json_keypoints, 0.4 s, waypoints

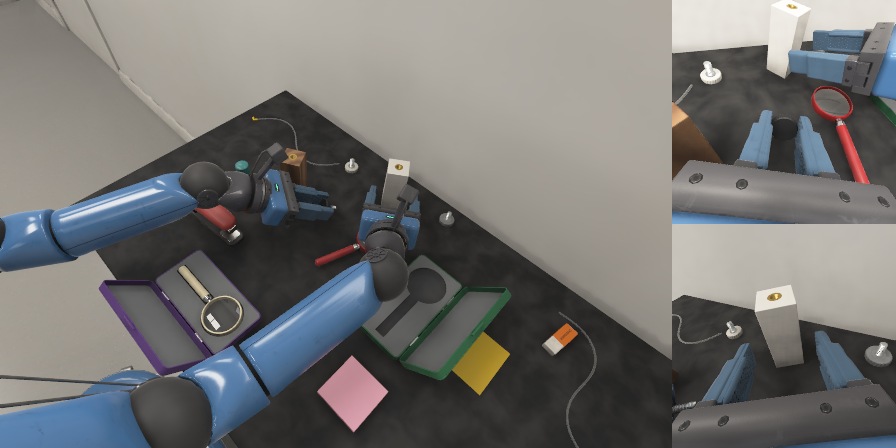R 766 -216 58, 83 43 -34, 46 -89 0, 68. L 673 -119 43, 71 -50 -50, -58 -82 0, 28. Base. Camera 333 -415 619, 46 35 -82, 64 -77 3
{"right": {"points": [665.9, -268.4, 99.4, 745.4, -177.1, 58.1, 786.3, -255.3, 58.2]}, "left": {"points": [587.8, -58.6, 102.8, 658.8, -138.5, 43.2, 686.8, -99.1, 43.2]}, "base": [0.0, 0.0, 0.000]}

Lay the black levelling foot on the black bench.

{"right": {"points": [659.1, -272.1, 103.1, 737.7, -179.4, 61.8, 780.1, -260.3, 61.8]}, "left": {"points": [588.4, -57.9, 78.0, 655.0, -143.9, 18.2, 691.6, -92.1, 18.3]}, "base": [0.1, -0.1, 0.000]}
